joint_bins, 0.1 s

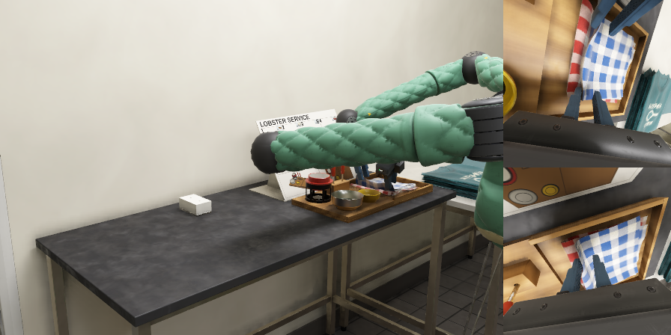R joints 101 37 -117 101 -79 85 -119, 739 -192 58, -24 -19 -95, 0 -98 19, 22. L joints 78 21 -94 117 57 -64 105, 618 -188 58, 24 -44 -86, 0 -89 46, 22. Torso joints 677. Base. Camera -416 1342 583, 73 -63 -25, -65 -76 -1

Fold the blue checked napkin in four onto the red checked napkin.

128 128 128 128 128 128 128 52 128 128 128 128 128 128 128 50 128 128 128 128
